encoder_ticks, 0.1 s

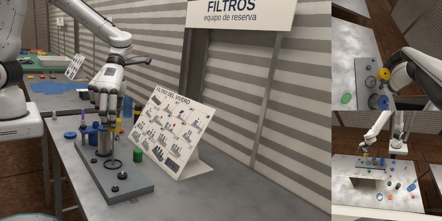R joints 35 10 112 -63 79 93, 379 -387 210, 1 -1 -100, -64 -77 0, 38, tips 22 36 176, 34 97 178, 9 94 177, -14 60 80, -31 59 73. Torso joints 587. Base. Camera 83 -1154 507, 53 79 -29, 84 -53 9
2442,2167,3322,1326,2951,3104,38,22,36,176,34,97,178,9,94,177,-14,60,80,-31,59,73,587,0,0,2048

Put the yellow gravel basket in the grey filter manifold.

2443,2167,3323,1326,2950,3105,23,23,53,172,33,86,175,9,87,175,-15,60,79,-30,59,73,587,0,0,2048
